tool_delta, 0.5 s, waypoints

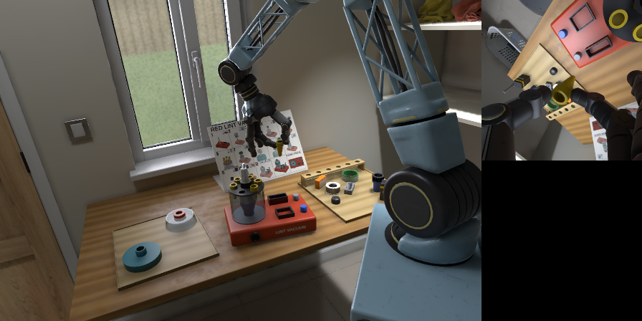R 85 393 1039, 42 91 1, -79 36 49, 24, tips 0 -26 175, 30 95 176, 0 22 178, -30 95 176. Base. Camera 699, -4 40 92, 99 10 0

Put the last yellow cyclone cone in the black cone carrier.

R627548421492487464485t500507498i500501500m500491497r500501500 B500500500
